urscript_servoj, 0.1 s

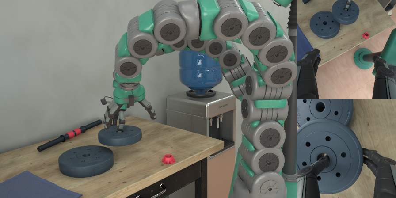R joints -4 10 -9 19 30 22 50, 643 3 95, 12 23 -96, 70 -71 -9, 70, tips 0 -44 145, 12 43 147, -12 44 147. L joints 22 0 15 23 2 28 9, 443 311 251, 22 -47 -85, -86 -50 5, 126, tips 0 75 145, 12 -74 147, -12 -74 147. Camera 53 1230 553, 32 -92 -23, -95 -32 -4
servoj([-0.0681, 0.1665, -0.1522, 0.3352, 0.5164, 0.3827, 0.8658]) # right
rq_move(113) # right
set_thumb([0.000, -0.044, 0.145]) # right
set_index([0.012, 0.043, 0.147]) # right
set_middle([-0.012, 0.044, 0.147]) # right
servoj([0.3797, -0.0052, 0.2580, 0.4094, 0.0315, 0.4961, 0.1594]) # left
rq_move(0) # left
set_thumb([0.000, 0.075, 0.145]) # left
set_index([0.012, -0.074, 0.147]) # left
set_middle([-0.012, -0.074, 0.147]) # left

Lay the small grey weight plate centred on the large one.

servoj([-0.0574, 0.1938, -0.1877, 0.2901, 0.5405, 0.3991, 1.0602]) # right
rq_move(143) # right
set_thumb([0.000, -0.013, 0.139]) # right
set_index([0.012, 0.018, 0.143]) # right
set_middle([-0.012, 0.018, 0.143]) # right
servoj([0.3800, -0.0052, 0.2588, 0.4093, 0.0315, 0.4963, 0.1590]) # left
